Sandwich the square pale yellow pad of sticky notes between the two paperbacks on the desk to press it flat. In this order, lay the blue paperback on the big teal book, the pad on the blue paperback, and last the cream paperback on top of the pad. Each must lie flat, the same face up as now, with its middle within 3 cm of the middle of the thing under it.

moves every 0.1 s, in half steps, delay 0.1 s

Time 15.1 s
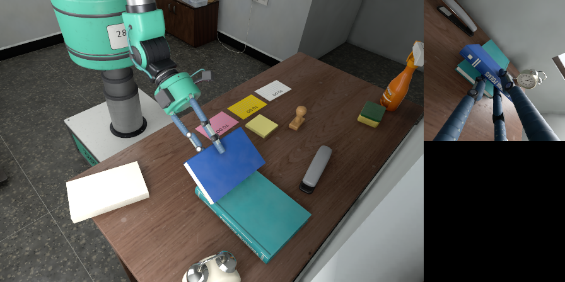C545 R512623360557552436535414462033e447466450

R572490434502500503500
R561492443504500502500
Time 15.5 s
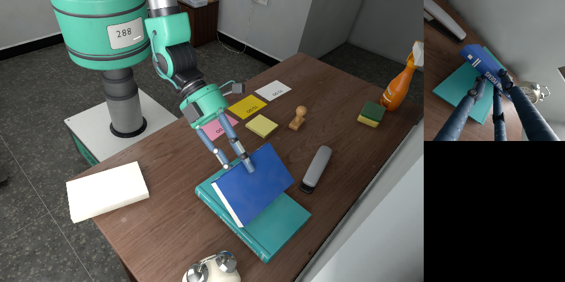C545 R525622348555555437537416459033e453469447

R510496489498500501500
hold
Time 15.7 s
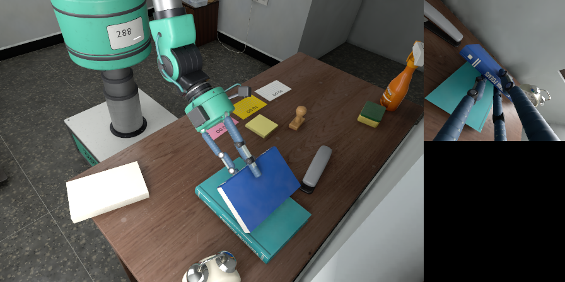C545 R527622347555555437537416460033e454469446

hold
R498500501499500498500
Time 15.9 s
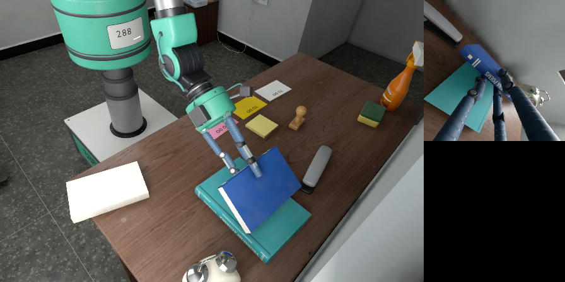C545 R527622347555555437538417460033e454469446

R500498500
R500502500
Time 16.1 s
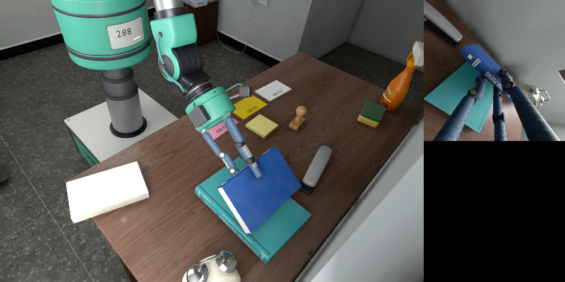C545 R527622347555555437537416460033e454469446

R498516497
R497530495501500497500
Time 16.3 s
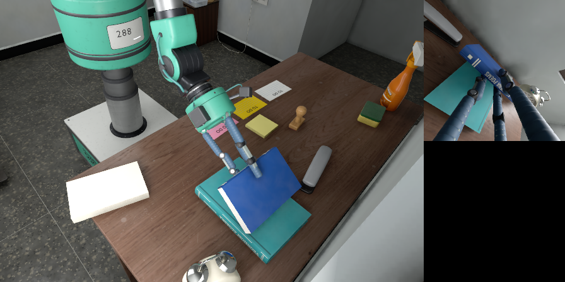C545 R527623346555555437537416460033e454470445

R497532495
R497524499500500500515
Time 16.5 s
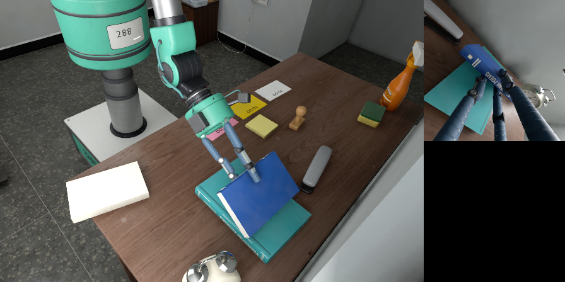C545 R527627346556554437536416459033e455473443

R495518503
R496516505500500500519
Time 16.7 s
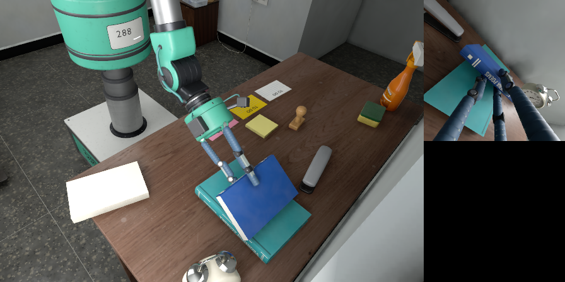C545 R526629346556555437537416459033e455475443

R493518507
R492524510503500501524
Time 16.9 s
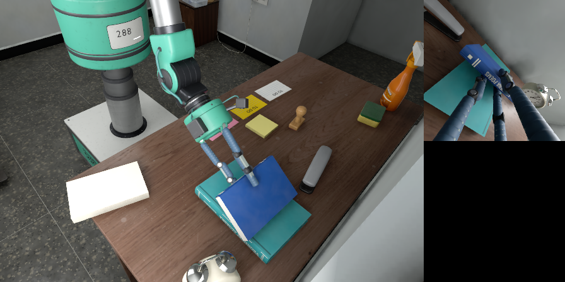C545 R526631347556554437537416460042e455476442

R494518506
R494514506
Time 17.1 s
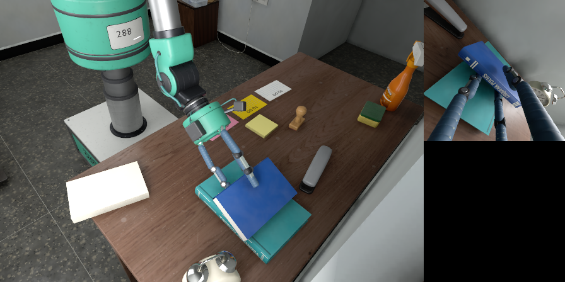C545 R525633347556555438537416459058e455477442

R488512512
R483504518
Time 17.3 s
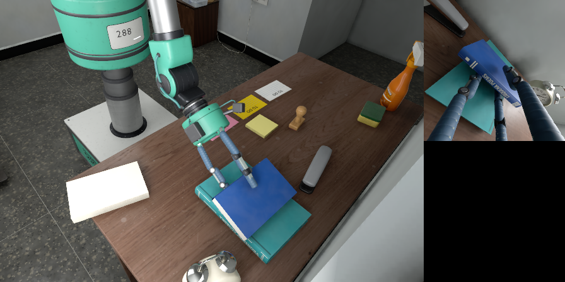C545 R524634348556555438537416459058e455478441

R480498524
R478500525
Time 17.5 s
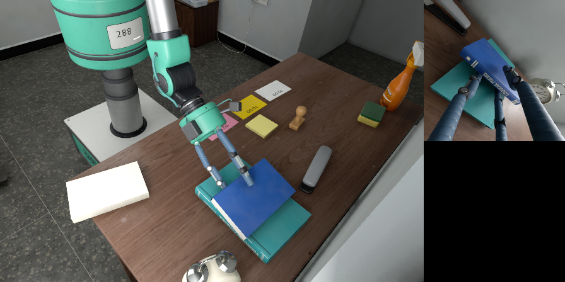C545 R522634351556555438537416459058e454477442

R479498523
R479498523
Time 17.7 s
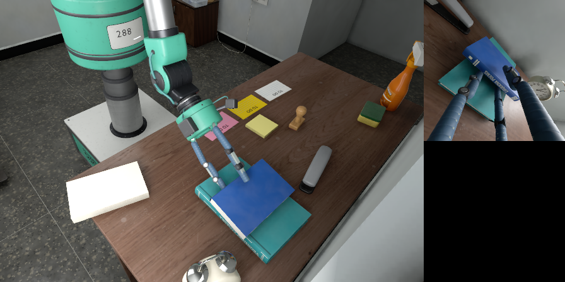C545 R520634353556555438537416459058e453476443

R481498523
R481500523
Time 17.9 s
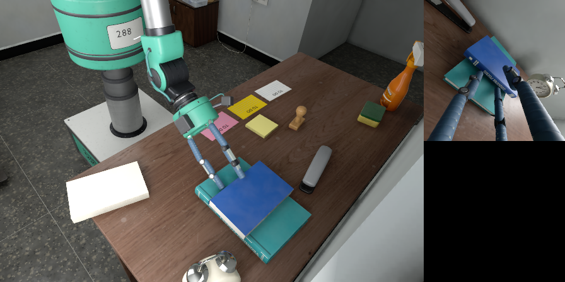C545 R518634356556555438537416459058e452475444

R488500515
hold
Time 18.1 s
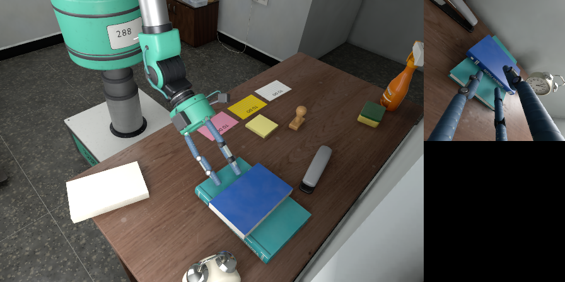C545 R516634357556555438537416459058e452475444

R500500500
hold
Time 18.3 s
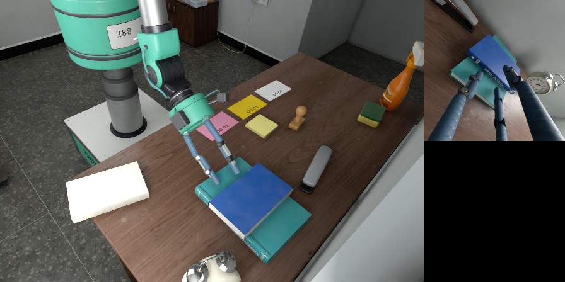C545 R516634357556555438537416459058e452475444

R499496503500500500503
R496476521
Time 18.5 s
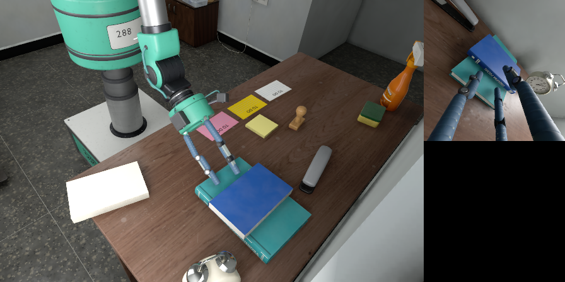C545 R516634358556555438537416459058e452474444

R499458543500500500512
R517464565500498500500
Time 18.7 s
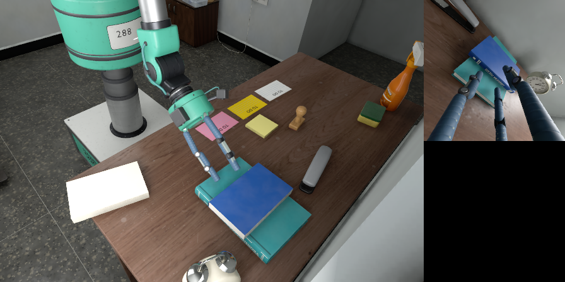C545 R515630362556555438536416459067e451470448

R540488576501496502513
R553504585
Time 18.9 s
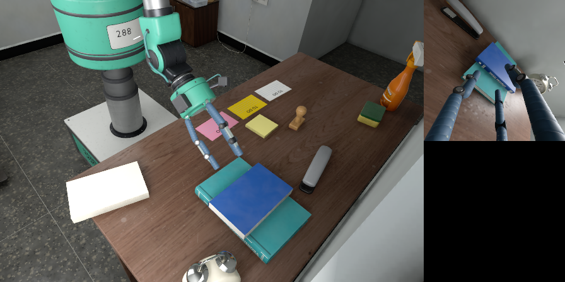C545 R519628370556555439537417459079e453467453

R554504587501498502511
R554506587503496501500
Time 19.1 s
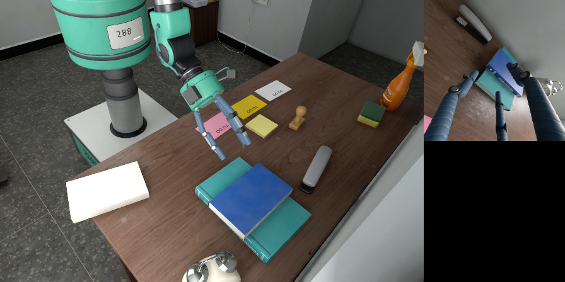C545 R525629379556556439538417459089e458467458

R554502584502496499511
R552502583500496500500
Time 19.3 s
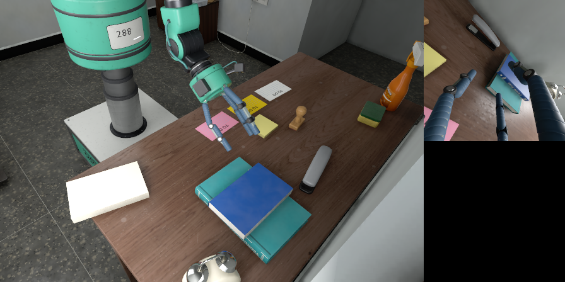C545 R530629388557556440539417459099e462466462

R553504585501496502511
R553502585503494501500
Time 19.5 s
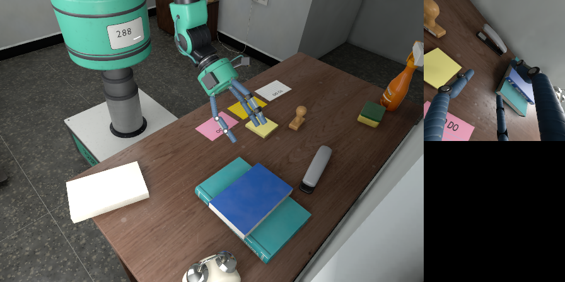C545 R536629397557557441540418460108e466466467

R552502583503494501511
R546502575
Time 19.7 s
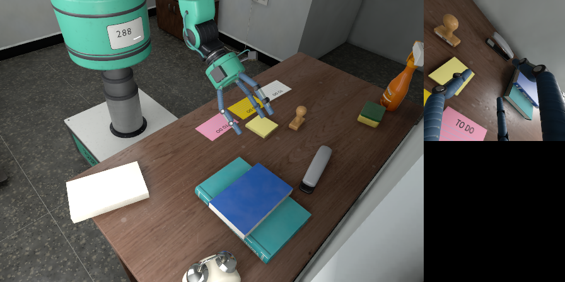C545 R541630406558557442541418460118e470465473

R540504565
R529502548
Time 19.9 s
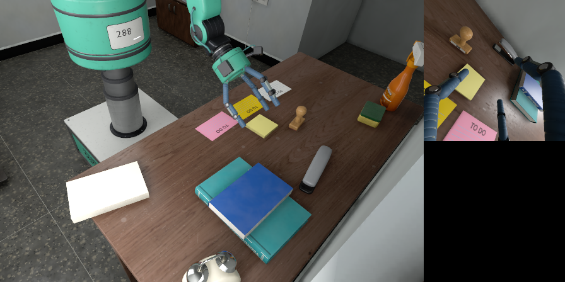C545 R546630412558557442541418460119e473465477

R518502529501496502500
R508500514
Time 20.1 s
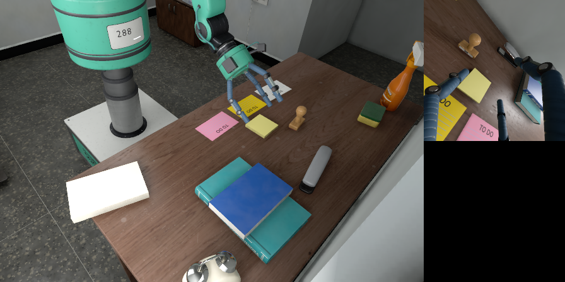C545 R548630416558558443542418460119e475465479

hold
R500498500502500499500
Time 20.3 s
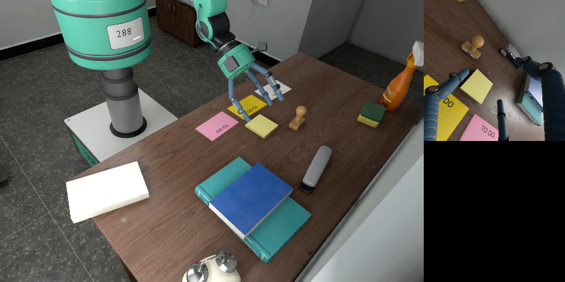C545 R548630417558558443542419460119e475465479

hold
hold
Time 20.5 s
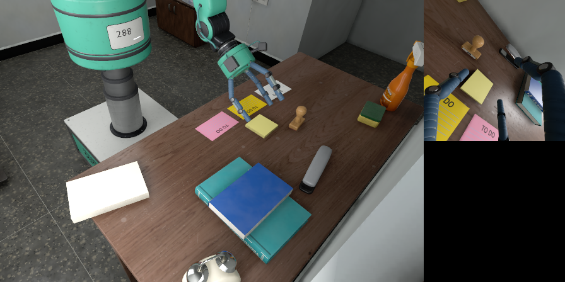C545 R548630416558558444542419459119e475465479

R499530498
R501556497
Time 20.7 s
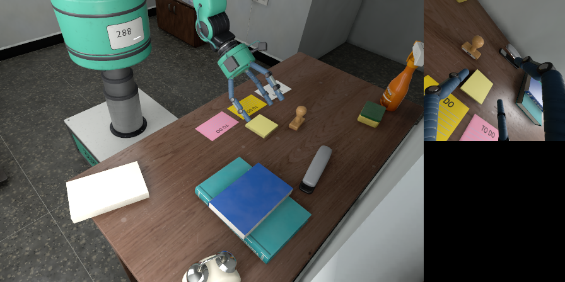C545 R548632416559558444542419459119e476466478

R499560498500502500500
R500538500
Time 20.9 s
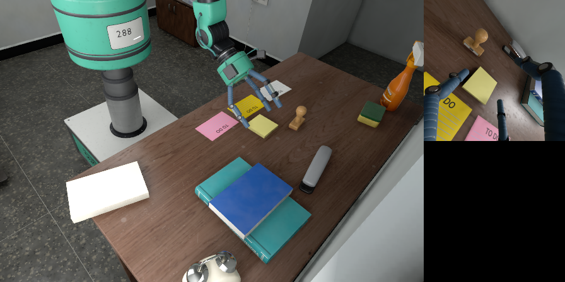C545 R548639416558558443542419459119e479472476

R498520501
R500508500
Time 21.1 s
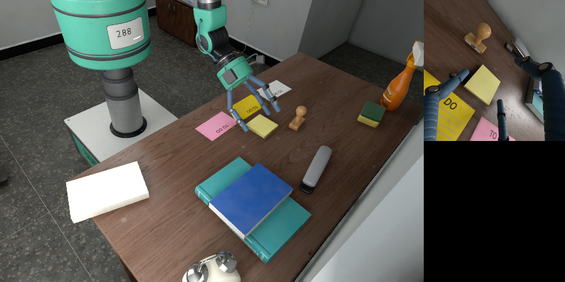C545 R548642416558558443541419459119e480474476

hold
R498500501500500500467
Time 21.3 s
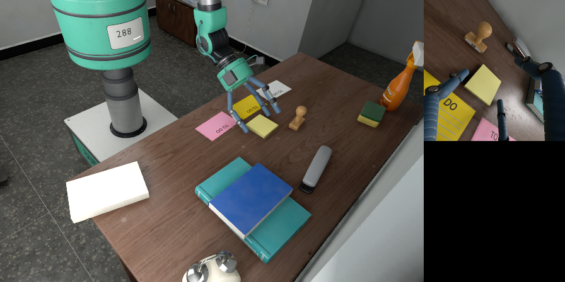C545 R548641416558558443541419459119e480474476

hold
hold
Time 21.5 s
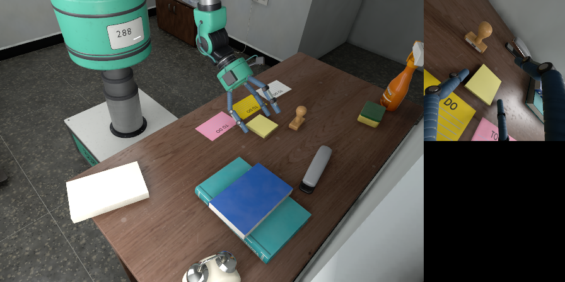C545 R548641416558558443541419459115e480474476

hold
hold
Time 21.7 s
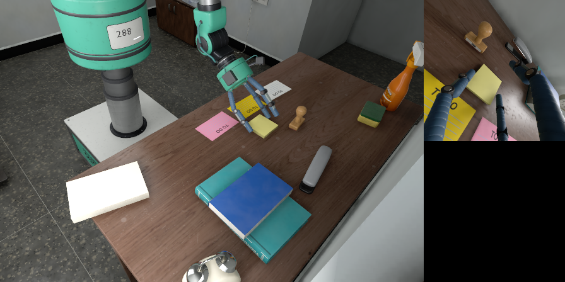C545 R548642416558558443541419459089e480474476

hold
R500494500500500500487
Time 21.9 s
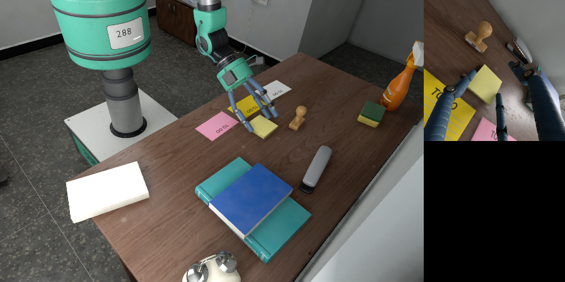C545 R548642416558558443541419459089e480474476

R500468496
R499438487
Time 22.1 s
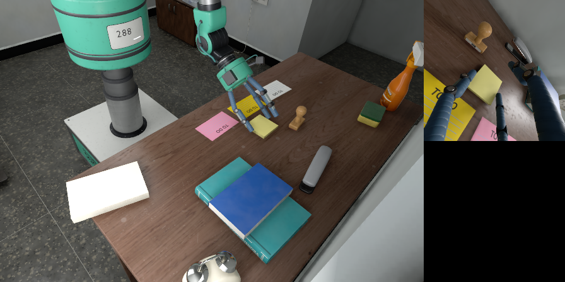C545 R548639416558558443541419459089e479472476

R492428460
R483440435
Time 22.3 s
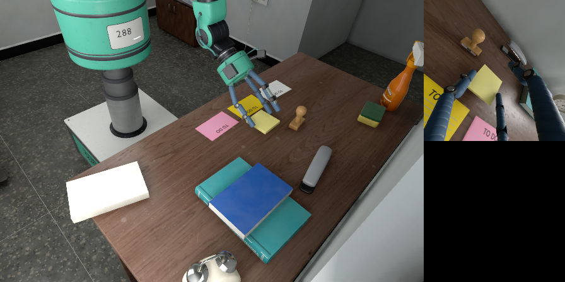C545 R547631413558558443541419459089e474466477

R480450414
R478454408500502500500
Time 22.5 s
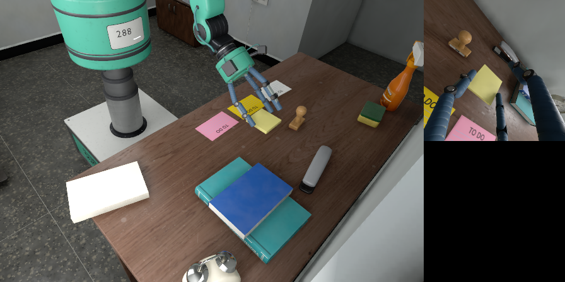C545 R545626404558558443541419459089e469463473

R477464402
R476474400
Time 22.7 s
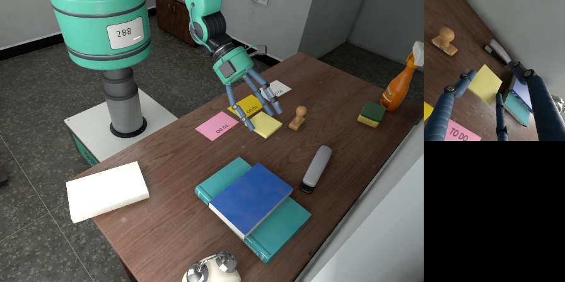C545 R543622394558558443541419459089e465461469

R475486398498502501500
R475492395
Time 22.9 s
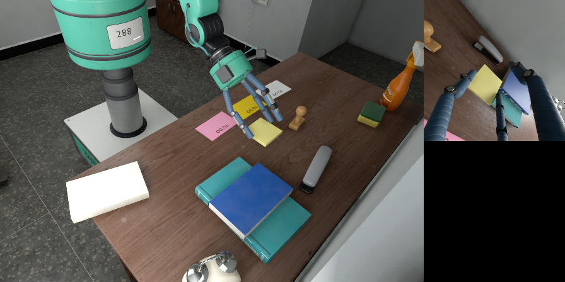C545 R540621383558558443541419459089e462461464

R474498396
R473498395500502500500
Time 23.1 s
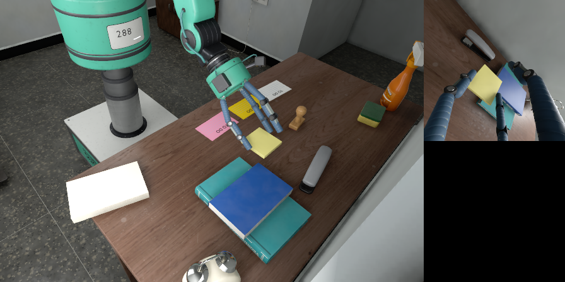C545 R538621372557558443541419459089e460463459

R474498394500504500500
R475498398
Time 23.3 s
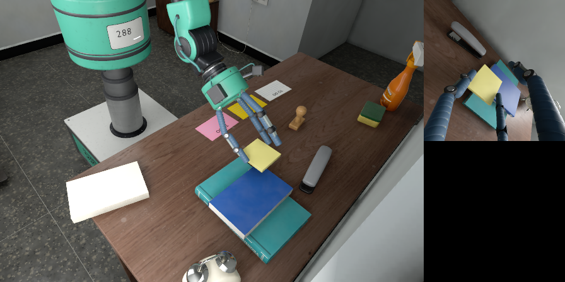C545 R535621361557558442541419458089e458465453

R475498407
R479498421
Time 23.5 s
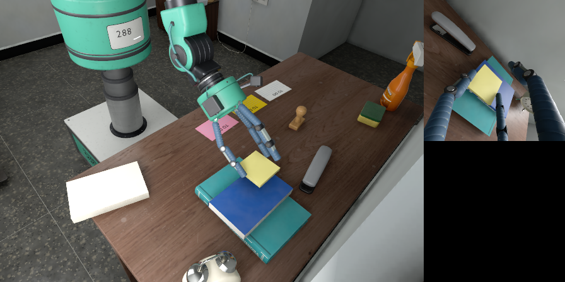C545 R532620350557558442541419458089e456467448

R486498443
R492498465
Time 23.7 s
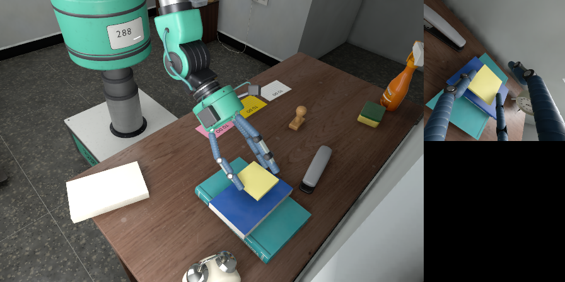C545 R531620344557558442541419458089e455468444

R497498483
hold
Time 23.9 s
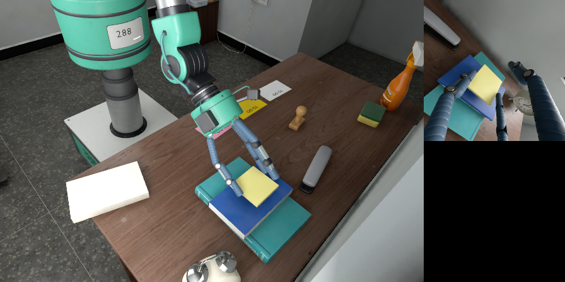C545 R531621342557558442541419458089e454469443

R498498501
hold
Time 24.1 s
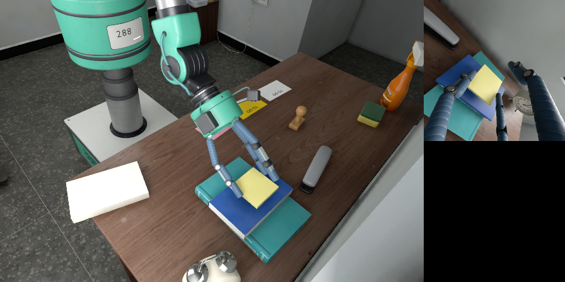C545 R530620342557558442541419458089e454469443

hold
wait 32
R500518500
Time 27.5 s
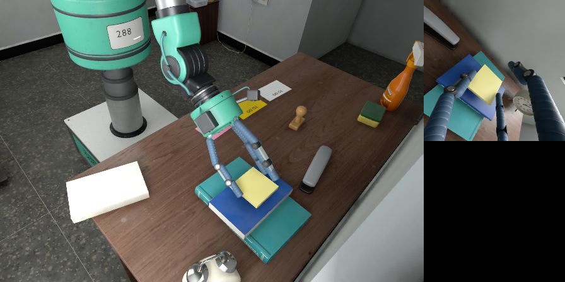C545 R530620342556558442541419458089e454469443

R499536503
R499540503
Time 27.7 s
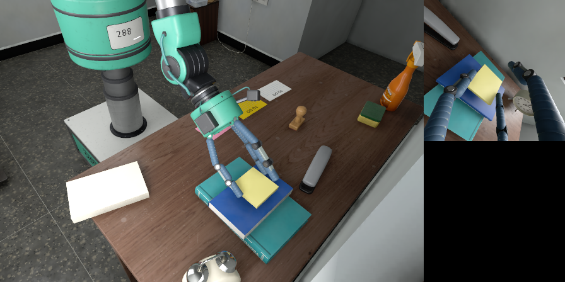C545 R530623342556559442541419458089e455471442

R499528503499500498517
R500514500
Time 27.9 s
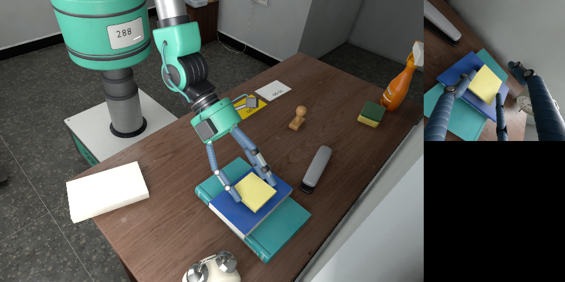C545 R530627342557558442540419458089e456474441

hold
hold
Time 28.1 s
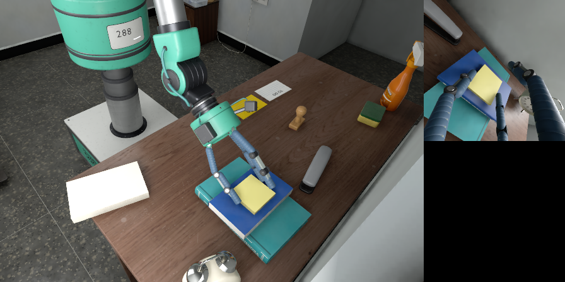C545 R530628342557558441540418458089e456475440

hold
hold
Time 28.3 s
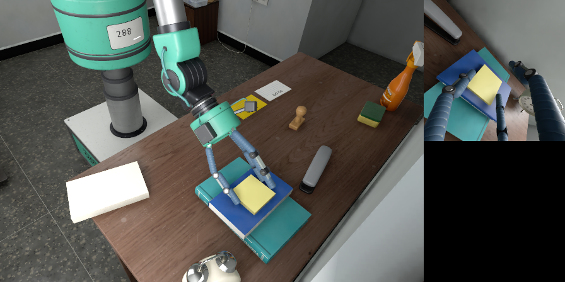C545 R530628342557558441540418458105e456475440

hold
hold
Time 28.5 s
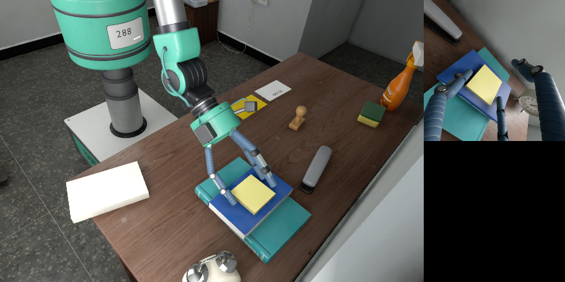C545 R530628342557558441540418458106e456475440

R489472505
R472450508500502500500
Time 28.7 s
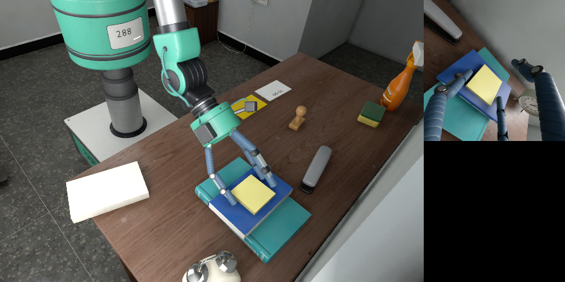C545 R530627342557558442540419458106e455473441

R441454499500508500500
R413486488501512502500
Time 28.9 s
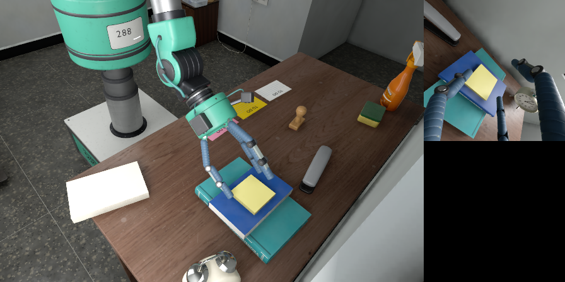C545 R524621343555558440539418458106e452468443

R399502480500512500500
R396498480500512500500
